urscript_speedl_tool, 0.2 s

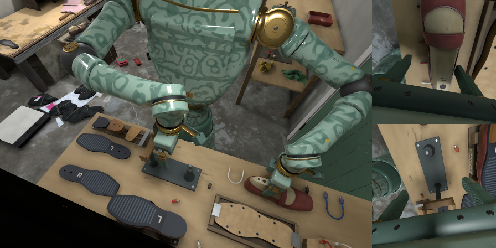R -25 500 267, 1 100 -1, -34 0 -94, 110. L 322 639 216, 0 100 -1, -52 -1 -86, 88. Base. Camera 1498, 3 81 58, 100 -3 0

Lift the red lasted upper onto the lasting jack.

speedl(in_tool([0.000, 0.000, 0.000, 0.00, 0.00, 0.00]), a=5) # right
rq_move(0) # right
speedl(in_tool([-0.029, -0.054, -0.081, 0.02, -0.03, 0.63]), a=5) # left
rq_move(51) # left
set_base([0.000, 0.000, 0.00])
